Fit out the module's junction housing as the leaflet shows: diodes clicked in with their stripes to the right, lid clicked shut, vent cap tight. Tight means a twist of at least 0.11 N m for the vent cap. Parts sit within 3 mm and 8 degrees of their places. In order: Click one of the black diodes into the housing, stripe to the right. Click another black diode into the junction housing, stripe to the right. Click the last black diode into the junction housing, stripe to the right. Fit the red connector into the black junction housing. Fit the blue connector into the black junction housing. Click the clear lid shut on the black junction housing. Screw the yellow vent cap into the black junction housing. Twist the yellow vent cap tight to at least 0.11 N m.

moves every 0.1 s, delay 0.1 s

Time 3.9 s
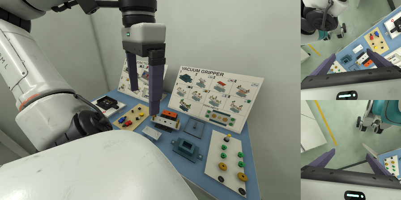C533 R590550183500600500454500589128e553491118 L493542308500600500453500588128e420493311 E563533

L494522531500477500460
L492529542500468500500
L491534549500463500500e491510500
L491536553501460500460e494503496
L490536554502459501460e499498497
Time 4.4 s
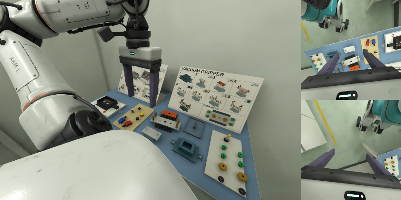C533 R590550183500600500454500589128e553491118 L490554325500600498419501558088e416499315 E563533

L490536554502460501460e504496500
L490536554502460500473e509495505
L490536555502459500500e512497510
L490536555501459500500e515500516
L490537554501459500500e517503520
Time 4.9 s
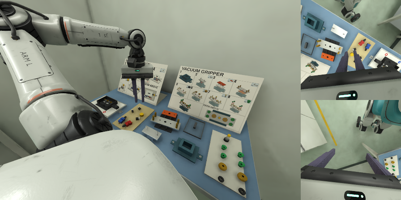C533 R590550183500600500454500589128e553491118 L484574354500600499401500486022e419498318 E563533

L490536553502461500500
L491536548502464500500
L493534537502473500500
L496531524501483500500
L498522512501492500500
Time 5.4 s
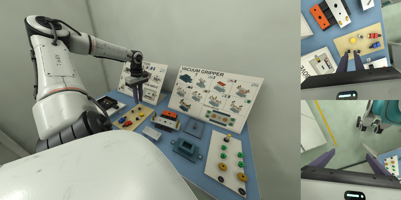C533 R590550183500600500454500589128e553491118 L479595380500600499433499426022e429506331 E563533

L500513504
L501506500
L500502500501500500500
hold
hold
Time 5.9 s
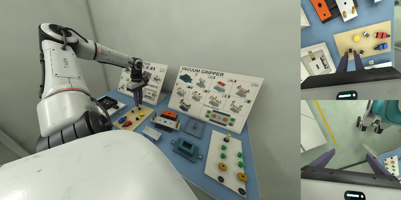C533 R590550183500600500454500589128e553491118 L479601382500600500436500423022e429507332 E563533

hold
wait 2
L501504500500503500500
L502510500500506500500
L501514500500505500500
L500515500
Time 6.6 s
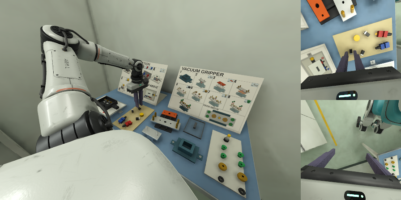C533 R590550183500600500454500589128e553491118 L479604382500600500432500427022e429509334 E563533

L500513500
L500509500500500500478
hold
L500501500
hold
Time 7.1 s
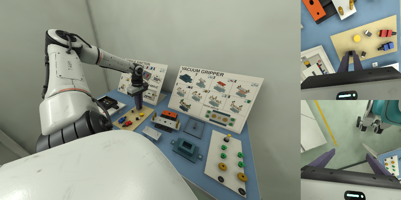C533 R590550183500600500454500589128e553491118 L479608382500600500432500427011e430510335 E563533

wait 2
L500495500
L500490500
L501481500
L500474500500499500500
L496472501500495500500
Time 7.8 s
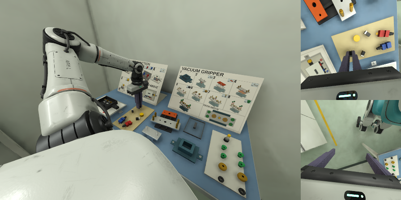C533 R590550183500600500454500589128e553491118 L479602382500600500432500427011e429507332 E563533

L492476502500489500500
L484483506500477500500
L476491508499466500500
L471497510499458500500e502487491
L469499511500454501500
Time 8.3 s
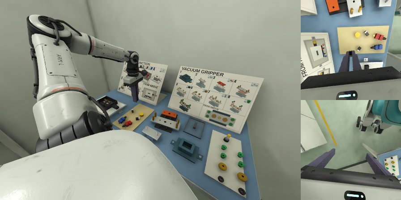C533 R590550183500600500454500589128e553491118 L471593385501600500467500406011e428501328 E563533

L468500511501453501500
L467500511501453500500
L467500511500453500500
L468500511500453500500
L468500511500453501500
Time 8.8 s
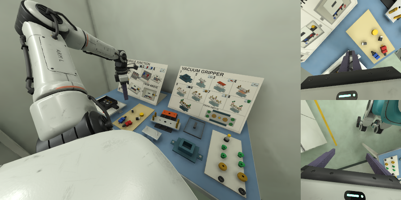C533 R590550183500600500454500589128e553491118 L455593390501600500545500411011e429497326 E563533

L468500511500453501500
L468500511500453500500
L467501511501454500500
L467500511500454501500
L468500511500453501500
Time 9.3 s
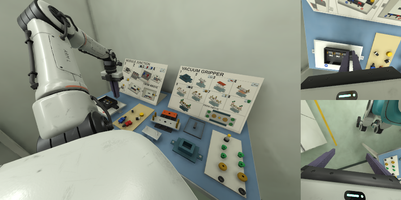C533 R590550183500600500454500589128e553491118 L436593397501600500599499488011e432497328 E563533

L468500511500453501500
L468500511501453500500
L470502510501456500500
L473504509500460500500
L480509507500471501500
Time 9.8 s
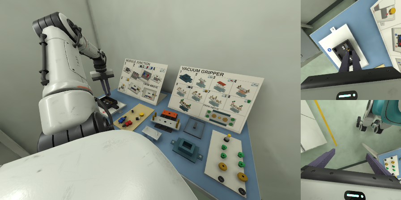C533 R590550183500600500454500589128e553491118 L420593402501600500579499562011e434502332 E563533

L488514505500482501500
L494513502500492501500
L498510501
L500505500500500500500
hold
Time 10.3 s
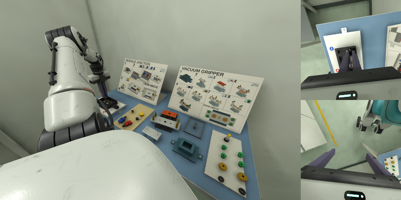C533 R590550183500600500454500589128e553491118 L414599404500600500556500583011e434508336 E563533

hold
hold
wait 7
L500502499
L500504498
L500505499
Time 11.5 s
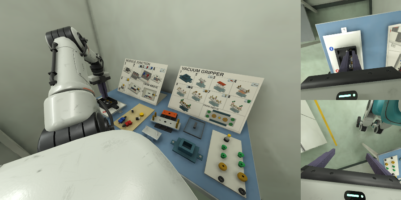C533 R590550183500600500454500589128e553491118 L414600404500600500556500583011e434508336 E563533

L500506500
L500506500
L500506499
L500506499
L500506500
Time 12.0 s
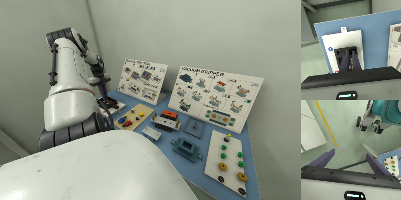C533 R590550183500600500454500589128e553491118 L414602404500600500556500583011e433509336 E563533

L500506501
hold
hold
L500506500
L500509500
L500512500
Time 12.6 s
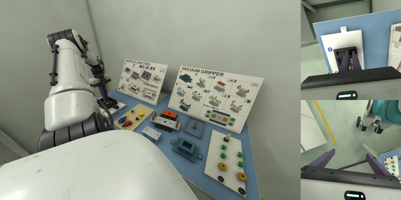C533 R590551183500600500454500589128e553491118 L414603404500600500556500583011e433509337 E563533

L500515500
hold
hold
hold
L500508500
L499503500
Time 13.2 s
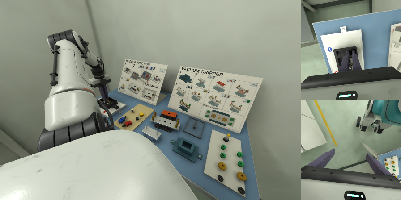C533 R590551183500600500454500589128e553491119 L414604405500600501556500583011e433510337 E563533

L499500500
L499497500
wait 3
L500498500
L500499500500500500510
L500500500500500500507
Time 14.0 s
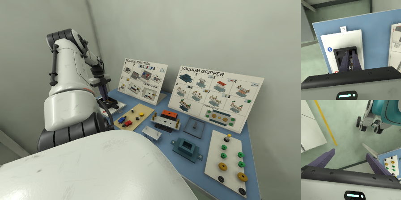C533 R590550183500600500454500589128e553491118 L414603404500600500556500583011e433509336 E563533

hold
hold
hold
hold
hold
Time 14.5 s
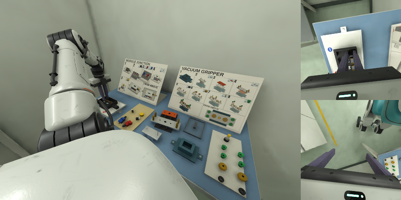C533 R590550183500600500454500589128e553491118 L414603404500600500556500583018e433509336 E563533

L500500500
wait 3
L500497500
L500493500
L500486500
L502482499500500500504
L508482494500497500500
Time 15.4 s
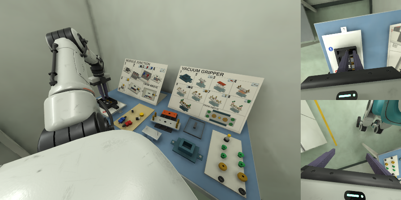C533 R590550183500600500454500589128e553491118 L414599404500600500556500583018e434507335 E563533

L517485487500494500500
L531490478500490500500e518466484
L543495469500486500500
L551499463500484500500
L553500462500483499500
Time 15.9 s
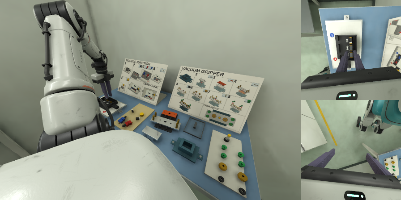C533 R590550183500600500454500589128e553490118 L430593393500600501540499592022e444488326 E563533

L549500464499484499500
L545501466498485499500e511481481
L546501466498485499500e480490479
L548500465499484499500e465497479
L549500465500483500500e471500485
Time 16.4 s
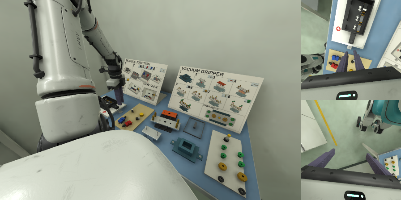C533 R590550183500600500454500589128e553491118 L456594373500600500512500599022e445479314 E563533

L550501464500483500500e485501493
L544506469499485499500e494502500
L531513478499489499500e496507508
L518517487499494499500e495510513
L507515494e494510511
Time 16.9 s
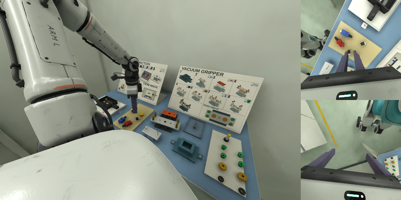C533 R590550183500600500454500589128e553491118 L477596359499600501488499599022e441480314 E563533

L502510498e495507507
L500505500e497504504
Le499501501
hold
hold
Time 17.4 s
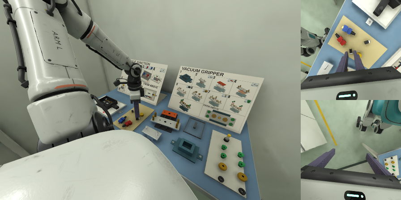C533 R590550183500600500454500589128e553491118 L479601357500600500486500599022e440483317 E563533

hold
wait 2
L500500500500506500500e491506502
L500500501500514500500e482512504
L500500501500527500500e473521507
L500500501500538500500e472524508
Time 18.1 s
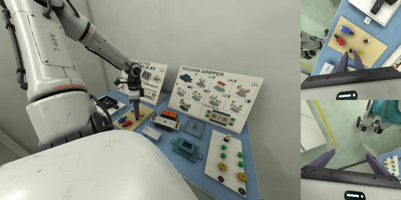C533 R590550183500600500454500589128e553491118 L479601357500600500501500600022e432488319 E563533

L500500502500544500500
L500500502501547500500
L500500501501548500500
L500500501500547501500
L499500502500546501500
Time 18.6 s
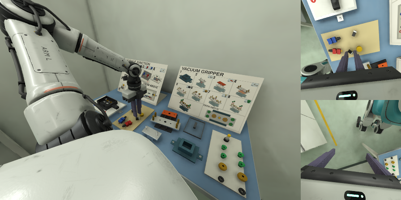C533 R590550183500600500454500589128e553491118 L479601358501600500570499571022e425496321 E563533

L500500502500542500500
L500500501500531500500
L500500500500520500500
L499501500500510500500
hold
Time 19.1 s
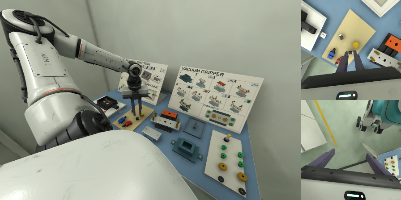C533 R590550183500600500454500589128e553491118 L479601359500600500599500513022e421502323 E563533

hold
hold
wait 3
L500500499500506500500
L500500499500515500500
L500500499500527500500
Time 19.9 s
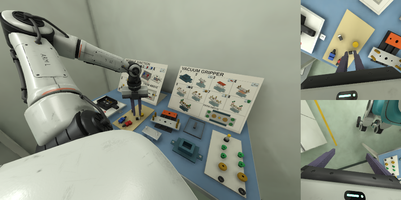C533 R590550183500600500454500589128e553491118 L479601359500600500600500507022e421502322 E563533

L499500499500537500500
L499500498500543500500
L499500498500546500500e492512501
L498500498500547500500
L498500499500547500500
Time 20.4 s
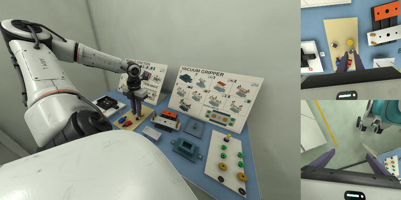C533 R590550183500600500454500589128e553491118 L478601358500600500581500442022e417506323 E563533

L498500498500545500500
L499500499500541500500
L500500499500531500500
L500500499500519500500
L500500499500509500500
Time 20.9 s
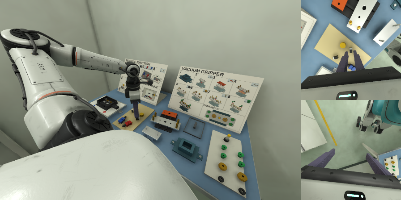C533 R590550183500600500454500589128e553491118 L478601357500600500515500401022e415510322 E563533

hold
hold
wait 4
L501500501
L503500501
L503500501
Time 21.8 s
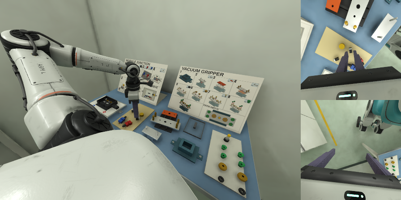C533 R590550183500600500454500589128e553491118 L478601357500600500510500401022e415511323 E563533

L503500500
L502500500
hold
hold
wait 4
L500504500
